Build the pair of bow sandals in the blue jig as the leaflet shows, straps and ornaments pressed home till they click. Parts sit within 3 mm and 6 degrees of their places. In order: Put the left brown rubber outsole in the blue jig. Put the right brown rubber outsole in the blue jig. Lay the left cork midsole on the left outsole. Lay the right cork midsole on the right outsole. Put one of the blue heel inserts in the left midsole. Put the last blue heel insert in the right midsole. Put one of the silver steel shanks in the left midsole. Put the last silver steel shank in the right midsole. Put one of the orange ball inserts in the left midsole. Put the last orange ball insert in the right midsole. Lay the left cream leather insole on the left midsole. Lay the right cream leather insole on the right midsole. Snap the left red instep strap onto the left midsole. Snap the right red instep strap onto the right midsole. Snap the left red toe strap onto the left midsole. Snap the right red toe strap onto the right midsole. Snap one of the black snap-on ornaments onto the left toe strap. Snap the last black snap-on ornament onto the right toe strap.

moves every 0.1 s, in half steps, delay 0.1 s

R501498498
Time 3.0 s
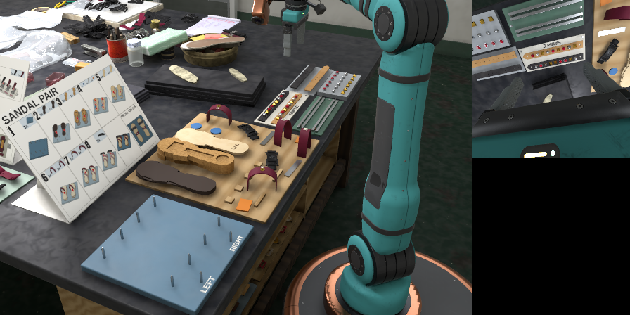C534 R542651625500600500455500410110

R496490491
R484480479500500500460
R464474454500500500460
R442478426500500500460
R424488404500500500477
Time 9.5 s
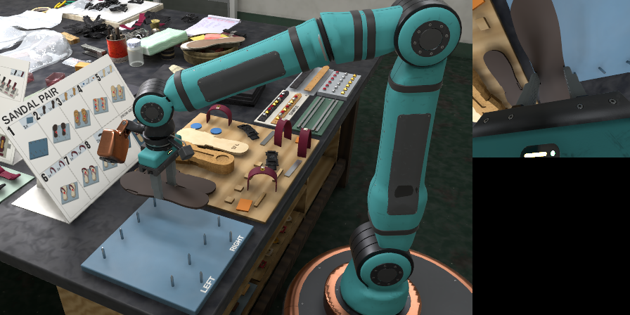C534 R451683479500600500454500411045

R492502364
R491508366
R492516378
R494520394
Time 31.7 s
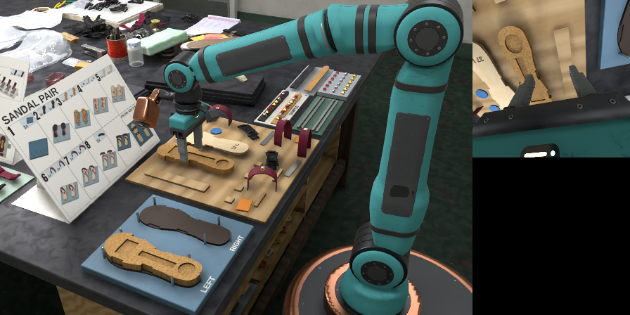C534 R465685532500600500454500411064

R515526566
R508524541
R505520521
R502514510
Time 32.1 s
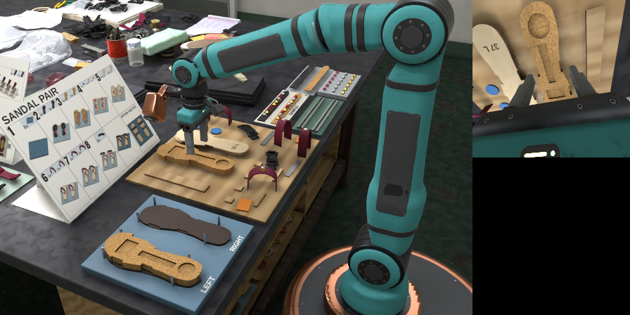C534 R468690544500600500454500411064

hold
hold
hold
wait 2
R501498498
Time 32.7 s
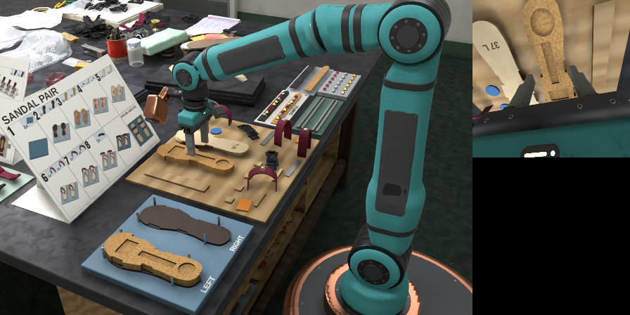C534 R468691545500600501454501411064

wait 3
R500512498498500500500
R497526497
R498538499
R500536498
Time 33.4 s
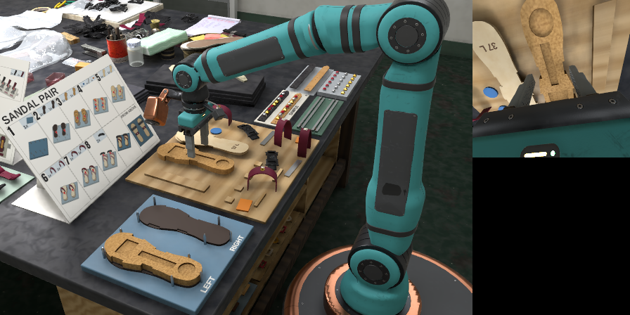C534 R467695544501600500454500411064

R502526500
R502516500
hold
R500502498500500502491
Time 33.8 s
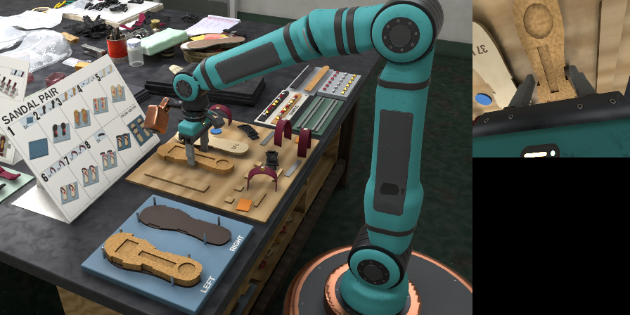C534 R467699544500600500454500411064

hold
R501498498500500500491
R502498500
R502498500500500500491
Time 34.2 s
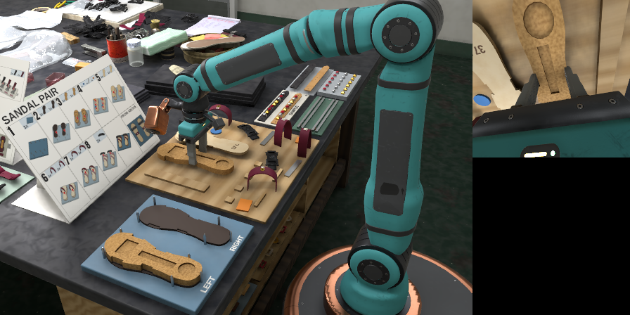C534 R467700544500600500454500411047

hold
R502496500
R502484500
R501468498
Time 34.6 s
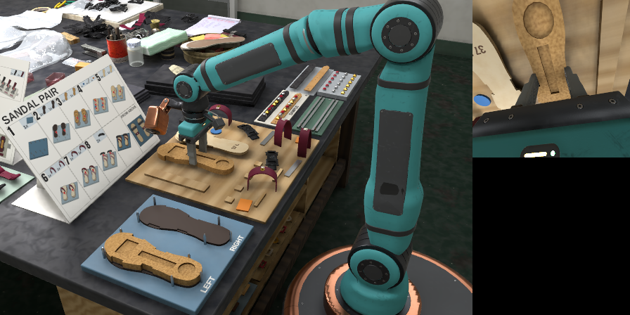C534 R467699544500600500454500411047

R501450481
R500438461
R499436422
R497442391
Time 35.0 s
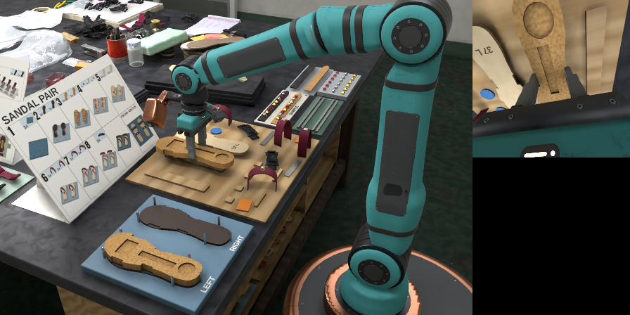C534 R467690538500600500454500411047

R496454369
R496466361
R497476356
R496486354
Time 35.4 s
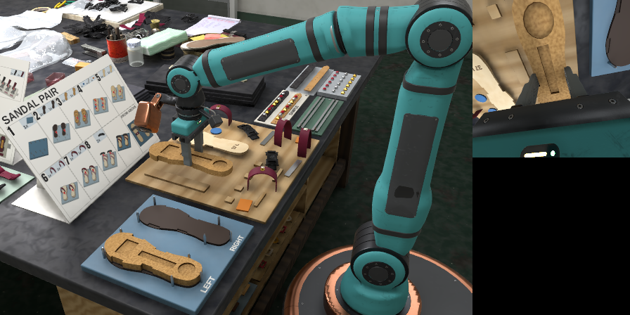C534 R466683513500600501454501411047

R496494354
R497502358
R498512369
R497520383
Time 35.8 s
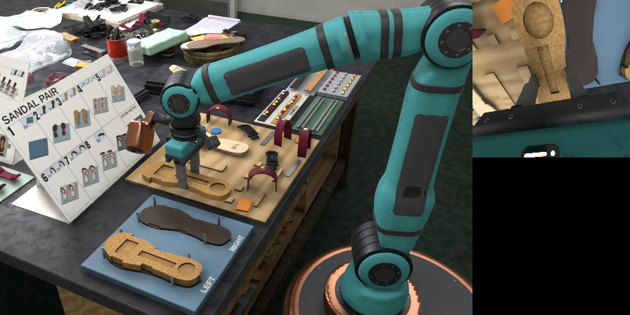C534 R465683488500600501454501411047

R498526410
R498528436
R501526465
R502522483
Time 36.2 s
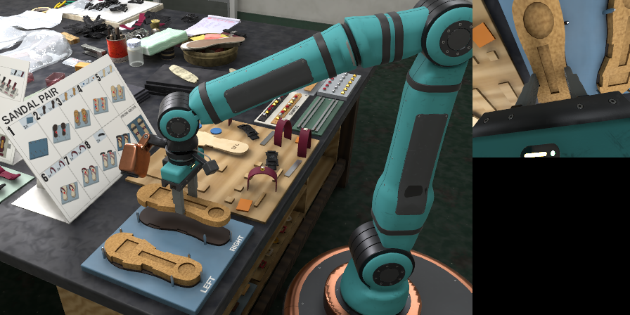C534 R464688475500600500454500411047

hold
hold
hold
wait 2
R502504501
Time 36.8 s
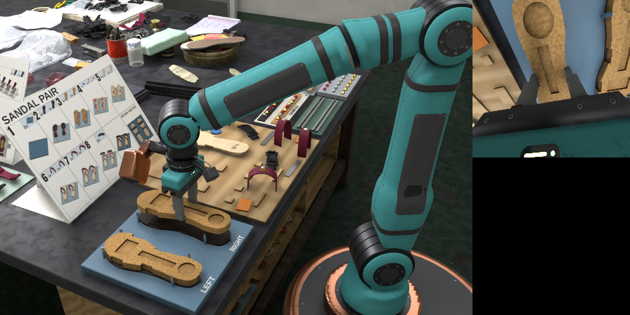C534 R465690474500600500454500411047

R502508501
R502514501
R502516500
R502520500
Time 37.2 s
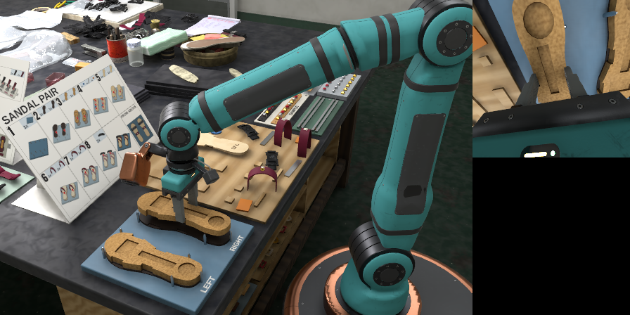C534 R465692474500600500454500411047

R502522500
R502522501
R500520502
R502514501
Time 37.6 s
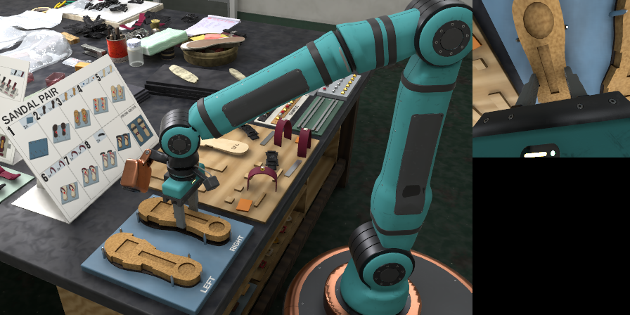C534 R465697474500600500454500411047

R502508500
R502502500
hold
hold
R502500500500498500510
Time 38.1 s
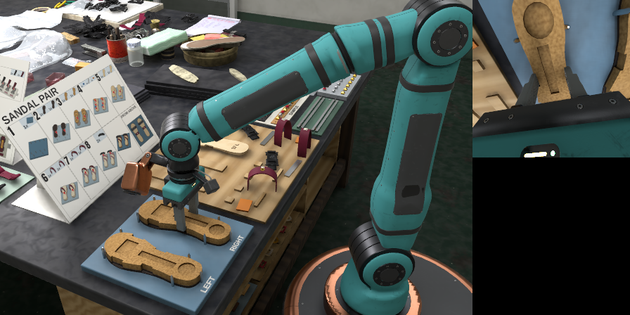C534 R465698474500600500454500411047

R502500500500498500508
hold
hold
R502488501
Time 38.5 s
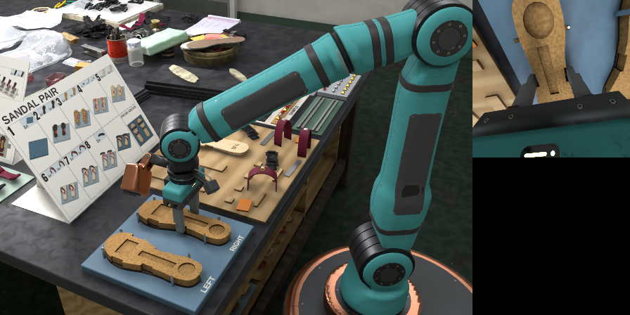C534 R465698474500600500455500411055

R502472501
R501458514500498500497
R501452535500492500500
R499454568500484500500
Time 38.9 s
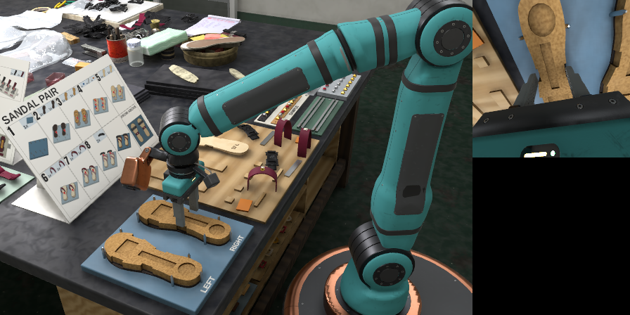C534 R464692476500600500457500410052

R501460603500476500500
R501470626500472500500
R500478638502470501500
R500486640502468501500
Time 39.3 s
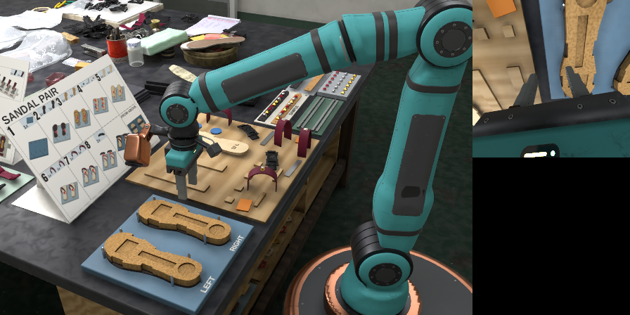C534 R464687497500600499472499404052

R501490642502466500500
R501492642502466500500
R499494643502468500500
R498498641502468500500
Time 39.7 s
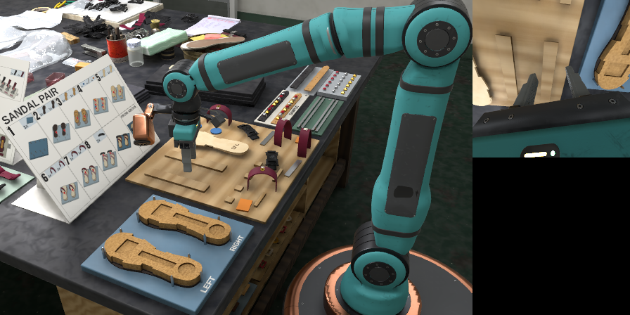C534 R464685523500600499492499400052

R498500641502468500500
R499504643502466500500
R499504643502466500500
R499506643502466500500
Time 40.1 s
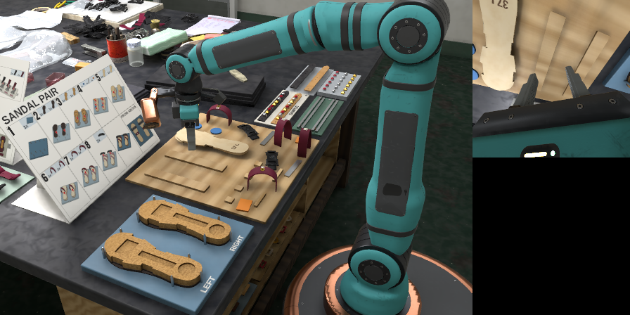C534 R464686548500600499513499401052

R500510640502468500500
R500512640502468501500
R500518640502468501500
R498522632502470500500
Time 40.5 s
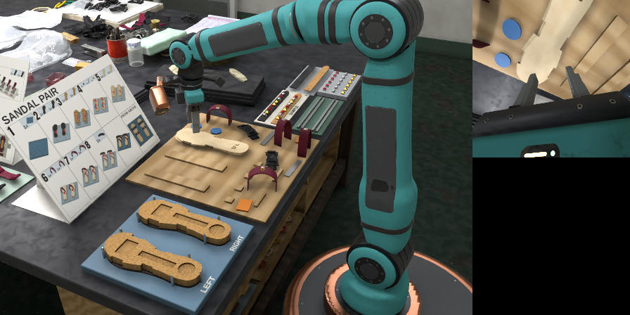C534 R464688574499600499533499406052

R497526620502472500500
R498528598502478500500
R500528572502482500500
R501526545
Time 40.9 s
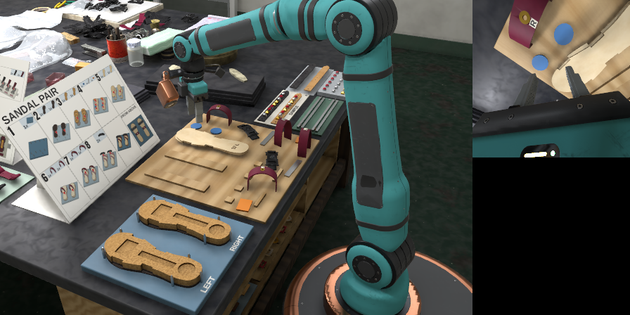C534 R463693593500600499547499412052

R500520523502494500500
R500514508
hold
hold
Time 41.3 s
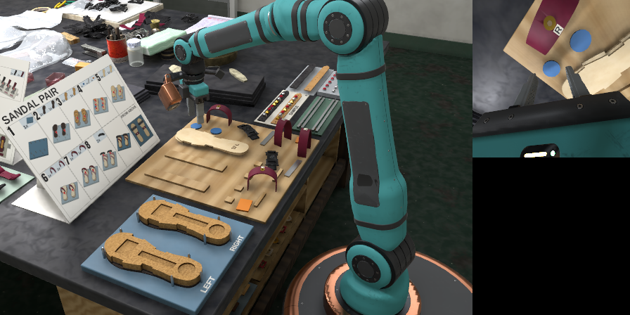C534 R463697596500600499549499413052

hold
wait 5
R499506496
R499516496502498500500
R499524496
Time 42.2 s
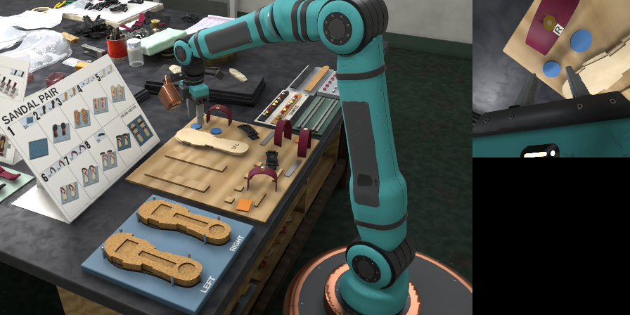C534 R463698596500600500550500413052

R501524498
R501518498
R501512498
hold
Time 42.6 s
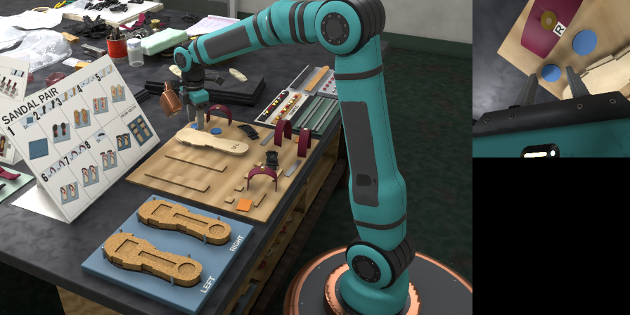C534 R463702596500600500550500413052

R500502498500500500495
hold
hold
R501496498500500500495
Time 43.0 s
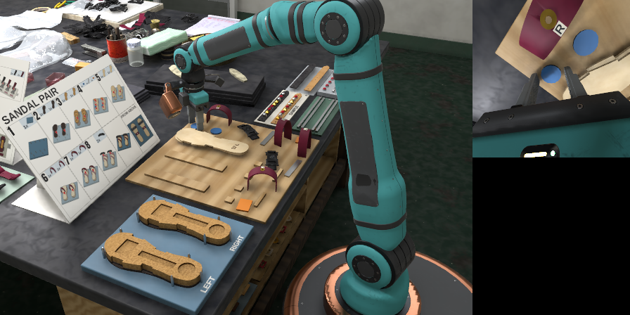C534 R463703596500600500550500413047

hold
R501496498500500500495
hold
R500498500500500500495
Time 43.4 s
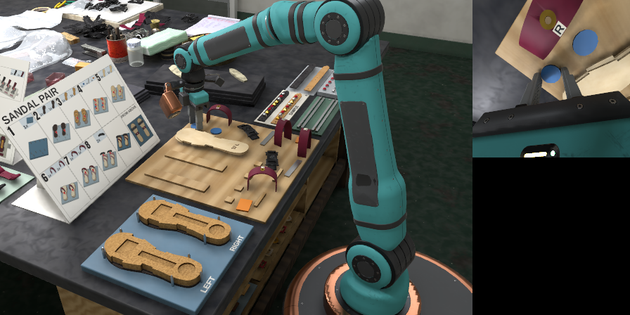C534 R463702596500600500550500413037

hold
R501498498500500502495
R501498498
hold
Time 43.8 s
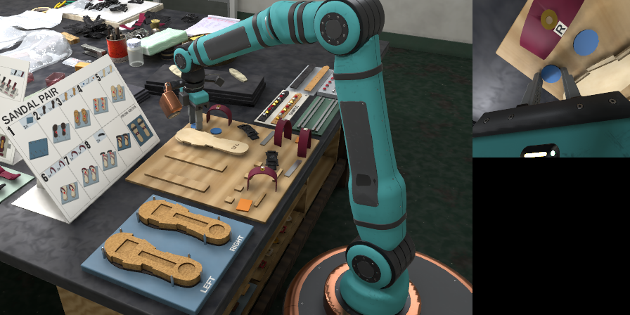C534 R463702596500600500550500413034

R500496498
R500484498
R500470494
R502456475
R504450450
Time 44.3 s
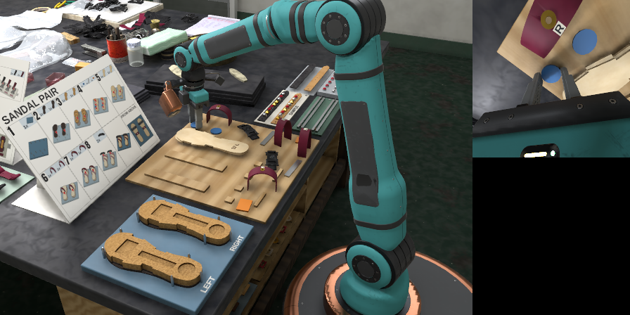C534 R463700595500600500550500413034

R503450413
R504456384
R506464367
R506472360
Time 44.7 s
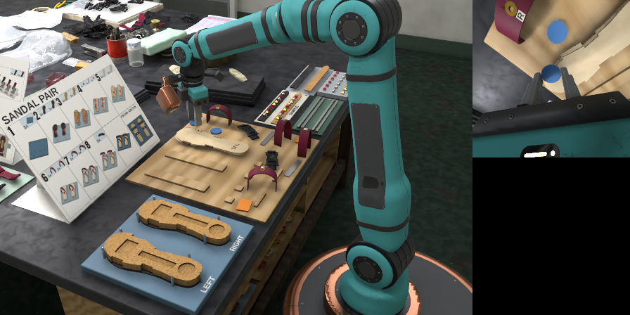C534 R463691579500600501550501413034

R506480358
R504482359
R504484359
R506486358498502500500
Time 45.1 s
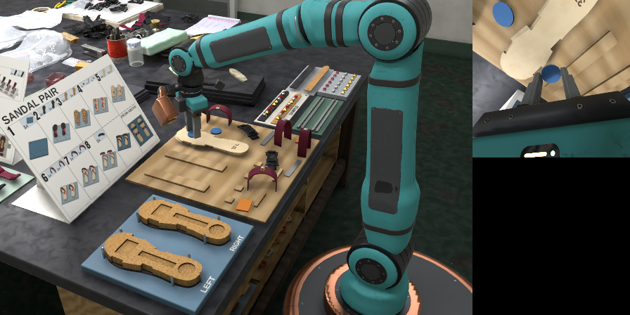C534 R464688554500600501550501413034

R507490356
R505490356
R505492356
R506492358
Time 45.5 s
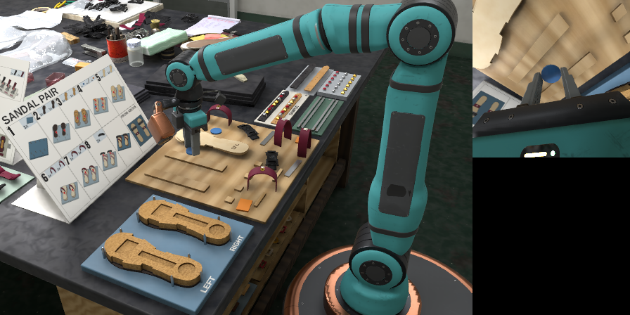C534 R464686528500600501549501413034

R506496358
R506496358
R505498356
R505498356
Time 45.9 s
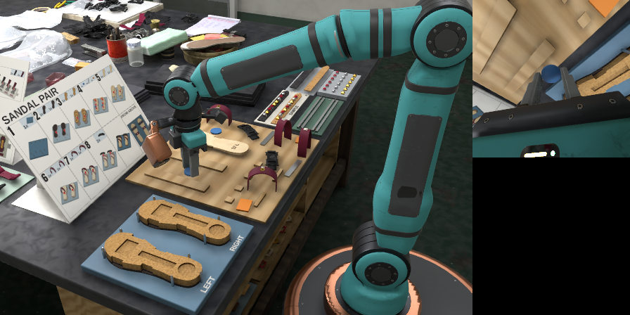C534 R465685502500600501549501413034

R503500357
R504502359
R506504358
R506506358
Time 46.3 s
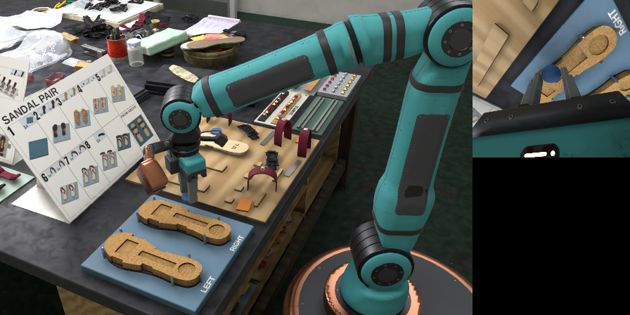C534 R466686477500600501549501413034

R505508356
R504512359
R505516371498502499500
R505518387
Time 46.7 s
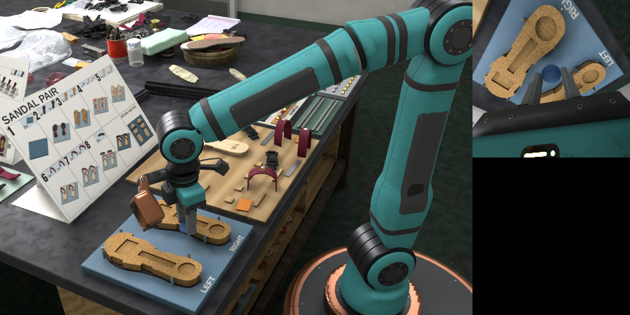C534 R466688451500600501549501413034

R504518410
R502520435
R502518460
R501516479
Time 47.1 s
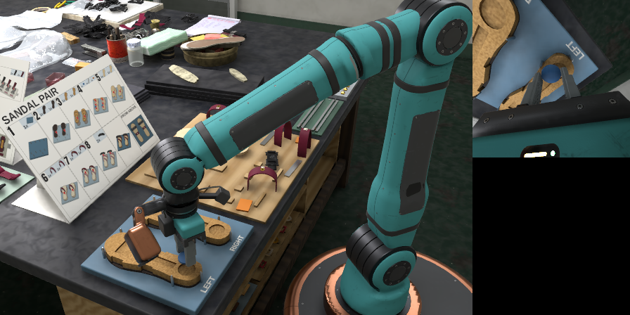C534 R467691436500600501549501413034

hold
R501504498
hold
hold
